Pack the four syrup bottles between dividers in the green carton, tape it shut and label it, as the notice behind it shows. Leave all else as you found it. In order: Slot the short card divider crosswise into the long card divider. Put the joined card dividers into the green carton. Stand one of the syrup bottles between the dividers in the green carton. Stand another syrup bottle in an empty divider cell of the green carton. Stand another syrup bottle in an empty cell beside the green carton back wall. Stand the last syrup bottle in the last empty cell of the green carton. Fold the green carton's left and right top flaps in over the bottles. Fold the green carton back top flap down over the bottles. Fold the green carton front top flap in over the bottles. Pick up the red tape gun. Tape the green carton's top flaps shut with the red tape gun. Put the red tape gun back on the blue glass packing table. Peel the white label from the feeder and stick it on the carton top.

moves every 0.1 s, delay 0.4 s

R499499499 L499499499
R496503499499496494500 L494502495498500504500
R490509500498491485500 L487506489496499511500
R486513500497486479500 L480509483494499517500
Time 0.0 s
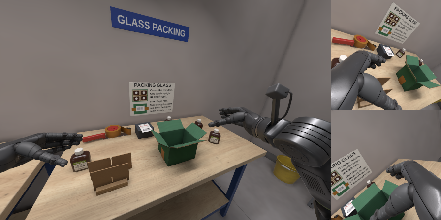C521 R555545345433541563562483577096t515488623i521606624m504606625r487607622l472604602e623590288 L437565315588535533536499407096t515512623i521394624m504394625r487393622l472396602e395612229 E474512

R485514499497484477500 L477511481492499520500
R486513498497483477500 L477512481491499521500
R487513498498483478500 L477513481491499521500
R488513498499482478500 L477513480491500521500
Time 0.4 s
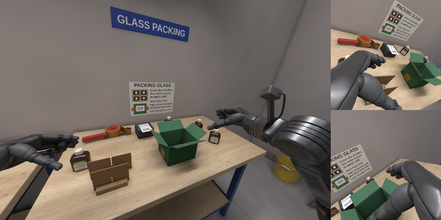C521 R553548345435550557553477582096t515488623i521606624m504606625r487607622l472604602e623589288 L434567313584544532536498407096t515512623i521394624m504394625r487393622l472396602e393610228 E474512

R489512497500481479500 L477512481492500521500
R489511496501480480500 L480511483493499519500
R489510496502480480500 L483510485493499517500
R490509495503480481500 L489506490495500511500
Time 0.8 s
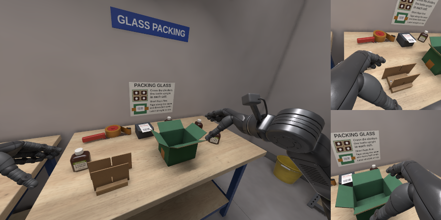C521 R548555345443571540523467592096t515488623i521606624m504606625r487607622l472604602e625584287 L424574305567569526538498408096t515512623i521394624m504394625r487393622l472396602e386601222 E474512

R491508495503479481500 L494502495
R492508495504478483500
R492507496505477483500 L500500499500500500500
R493506496506477484500
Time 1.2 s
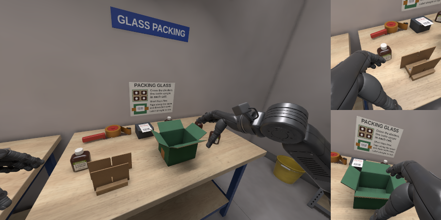C521 R544560343456586527487464592096t515488623i521606624m504606625r487607622l472604602e627579287 L416579299547586518540498408096t515512623i521394624m504394625r487393622l472396602e382595217 E474512

R493505495506477485500 L500499499
R494504495507477486500
R494503496508476487500
R494502497508476488500
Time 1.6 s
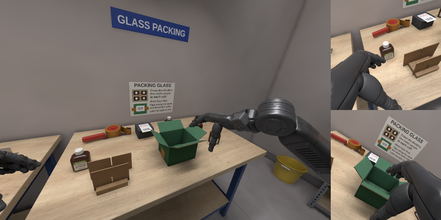C521 R541564341471593521451466581096t515488623i521606624m504606625r487607622l472604602e628572286 L415580298545587517539498408096t515512623i521394624m504394625r487393622l472396602e381594217 E474512

R494502497509475488500
R494500497510475489500
R494500497510475491500
R495499498507481493500
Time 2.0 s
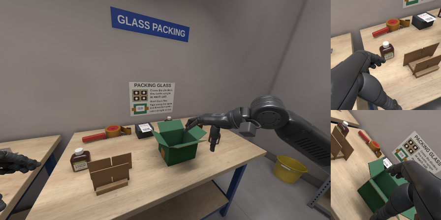C521 R539566340482596523423472557096t515488623i521606624m504606625r487607622l472604602e628565285 L415579298545587517540498408096t515512623i521394624m504394625r487393622l472396602e381594217 E474512

R498499499504490497500
hold
hold
hold
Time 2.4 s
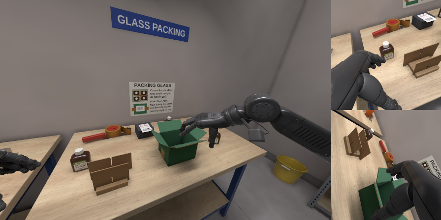C521 R537567339486594530405479524096t515488623i521606624m504606625r487607622l472604602e628556284 L415579298545587517540498408096t515512623i521394624m504394625r487393622l472396602e381594217 E474512

hold
hold
R500498498
L500498498
R500498498
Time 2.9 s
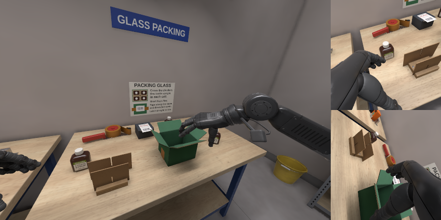C521 R537567339486594531404480519096t515488623i521606624m504606625r487607622l472604602e628555284 L415579298545587517540498408096t515512623i521394624m504394625r487393622l472396602e381594217 E474512

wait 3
B501497500
B504490500
B508479499
L502500502 B513467498
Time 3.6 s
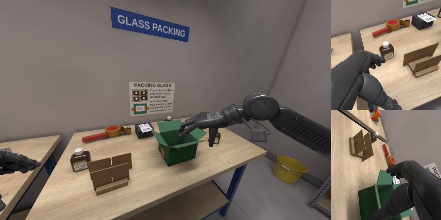C521 R537567339486594531404480519096t515488623i521606624m504606625r487607622l472604602e628555284 L415579298545587517539498408096t515512623i521394624m504394625r487393622l472396602e381594217 E474512

B517458498
B520449498
B522443497
B524439497
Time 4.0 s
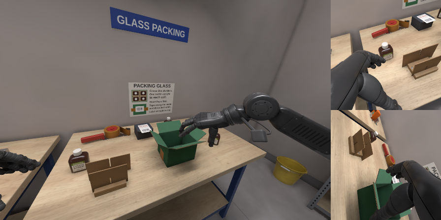C520 R537566339487594532404480519096t515488623i521606624m504606625r487607622l472604602e629555285 L415579298546587518540498408096t515512623i521394624m504394625r487393622l472396602e382594218 E474512

B525437497
B525436497
B525436497
B524440497
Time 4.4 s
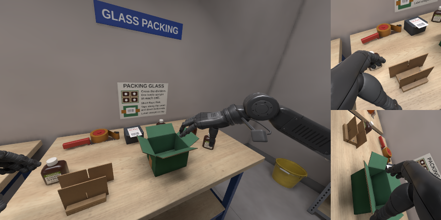C521 R537567339486594531404480519096t515488623i521606624m504606625r487607622l472604602e628555284 L415579298546587517539498408096t515512623i521394624m504394625r487393622l472396602e382594217 E474512

B522445497
B519451498
B516460498
B512470499
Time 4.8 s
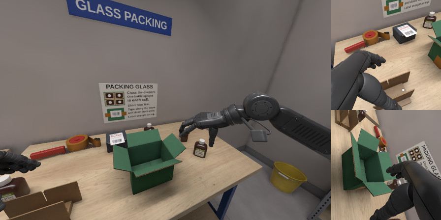C521 R537567339486594531404480519096t515488623i521606624m504606625r487607622l472604602e628555284 L415579298545587517540497408096t515512623i521394624m504394625r487393622l472396602e381594216 E474512

B508481499
B503492500
hold
R498498497
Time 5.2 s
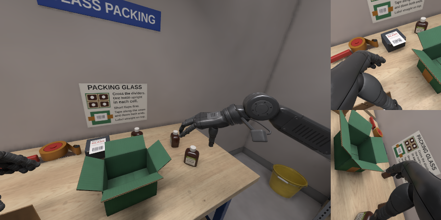C521 R536567339486594531404480519096t515488623i521606624m504606625r487607622l472604602e627555283 L414579297545588517539497408096t515512623i521394624m504394625r487393622l472396602e380594215 E474512

hold
hold
hold
hold
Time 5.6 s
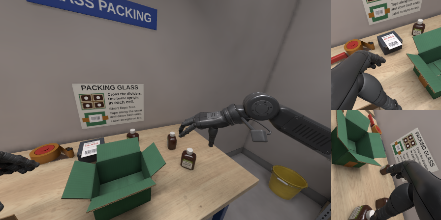C521 R536567338486594531404480519096t515488623i521606624m504606625r487607622l472604602e627554283 L414579297545587517539497408096t515512623i521394624m504394625r487393622l472396602e381594215 E474512

hold
hold
E507505
E529521
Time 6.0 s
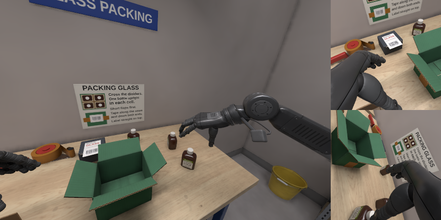C521 R537567339486594531404480519096t515488623i521606624m504606625r487607622l472604602e628555284 L415579298545587517540497408096t515512623i521394624m504394625r487393622l472396602e381594216 E474512

E562544
E595567
E616582
E618584
E600571
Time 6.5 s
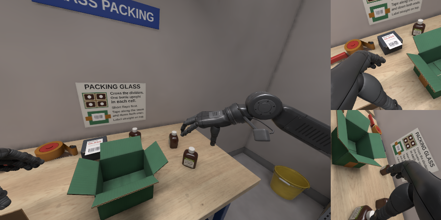C522 R540566338487594532404480521096t515488623i521606624m504606625r487607622l472604602e629554280 L417579300546587516537498407096t515512623i521394624m504394625r487393622l472396602e381593220 E476514

E566546
hold
hold
hold
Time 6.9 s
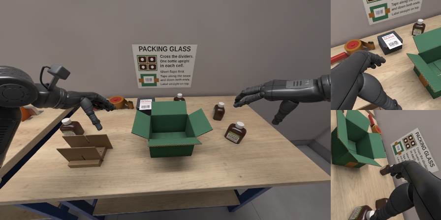C540 R583559313501594534422480559096t515488623i521606624m504606625r487607622l472604602e640547224 L455571330548587496495498400096t515512623i521394624m504394625r487393622l472396602e389586271 E500531

hold
hold
hold
hold
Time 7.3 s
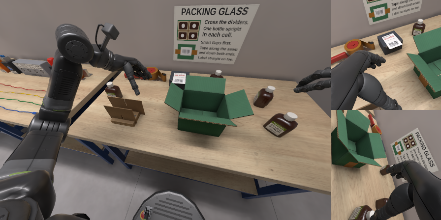C549 R601555295509594533437480575096t515488623i521606624m504606625r487607622l472604602e637543195 L480568339546587485473498404096t515512623i521394624m504394625r487393622l472396602e403582297 E513540

Lr500501500
Li501500500m501500500r500518501l500505503
Li502500500r501547490l503533506
Lm502500500r502563461l507560489
Li502500500r502545449l507558460
Lr502519456l502531454
Lr501502479l501506469
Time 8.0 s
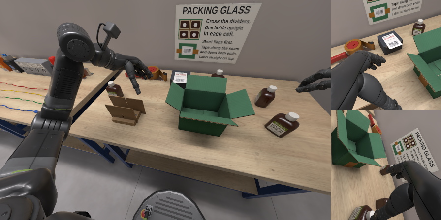C549 R601555294509594533437480575096t515488623i521606624m504606625r487607622l472604602e637543194 L480568339546587485473498404096t515512623i522395624m504394625r487404623l472399604e403582297 E513540

Ll501499491
L498500499500500501500t500498501i500505501m500502500r500500498l501500496
L490503496502500506500t500493501i500511501m500508500
L479506493504499512500t500489501i500514501m500512500
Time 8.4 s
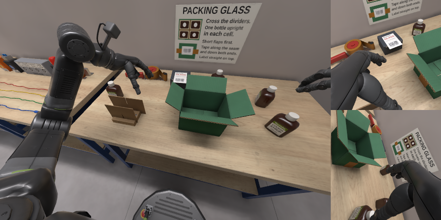C549 R601555294509594533437480575096t515488623i521606624m504606625r487607622l472604602e637543194 L480568339546587485473498404096t515512623i524395624m506394625r490460570l478462567e403582297 E513540

L468510490506499517500t500488501i500512500m500512500
L461513488506499521500t500488500i500511500m500512500e473483483
L458515487507499524500t500488500i500511500m500512500e469478479
L457515487507499525500t500488500i500511500m500512500e471479478
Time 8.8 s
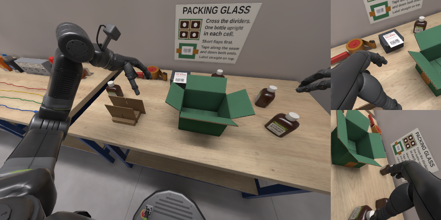C549 R601555294509594533437480575096t515488623i521606624m504606625r487607622l472604602e637543194 L478569338542590486473498404092t515508624i524403626m506399625r490460566l479461560e402582297 E513540

L458516487507499524500t500488500i500511500m500512500
L461514488507499522500t500489500i500511500m500512500
L468512490505499519500t500490500i500506500m500511500
L476509492504499514500t500492500i500505500m500505500
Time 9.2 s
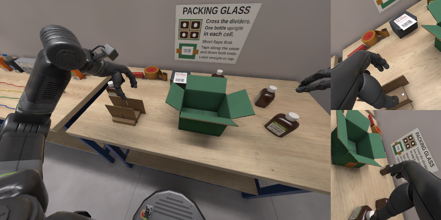C549 R601555294509594533437480575096t515488623i521606624m504606625r487607622l472604602e637543194 L461575334513599495475499403062t515493624i524418626m506414625r490460566l479461560e392576291 E513540

L487505495502500508500t500497500m500503500
L495502498t500501500i500501500
L499500500t500496499i500503499m500504499r500500499l500499499
Lt500498500i500500499m500501500r500501500
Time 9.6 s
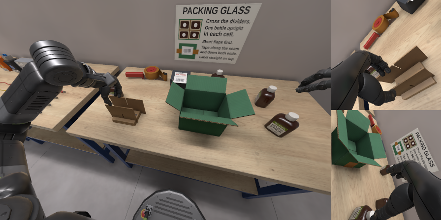C549 R601555294509594533437480575096t515488623i521606624m504606625r487607622l472604602e637543195 L446581330484599504477500403036t515480625i524429626m506429625r490460566l479461560e383571282 E513540

Lt500497500i500501500m500501500r500500499
L500503500t500497500i500503500m500504500r500500501
L500512500500499500500t500496500l500500501
L499519500t500495500i500504500
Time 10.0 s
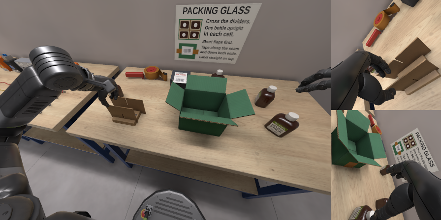C549 R601555294509594533437480575096t515488623i521606624m504606625r487607622l472604602e637543194 L443582330480598505477500403030t515477624i524432625m506431625r490460566l479461559e381570279 E513540

L499520500t500493498m500502499r500500499l501500500
L500518500t500499500i500500501m500501500r500500499
L500517500t500496499i500502500m500502500
L500513500t501489497i499506498m500505498r500500498l500500498
